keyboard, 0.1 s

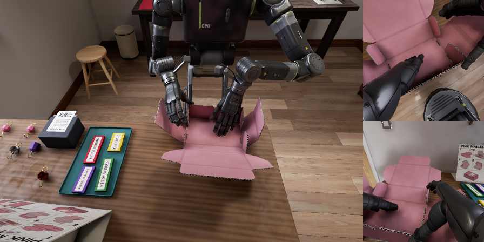R 7 584 576, 55 76 -35, -25 -25 -93, 96, tips 16 -27 114, 21 120 115, 4 122 115, -12 119 115, -28 114 95. L 133 632 629, -28 85 45, 20 -41 89, 30, tips 55 -104 75, 27 -144 97, 4 -153 102, -17 -144 98, -40 -122 86. Base. Camera 1454, -3 74 67, 100 4 0

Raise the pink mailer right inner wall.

R> a1 r5 s7 i4 q1 l3 middle 0 -2 1 L> x15
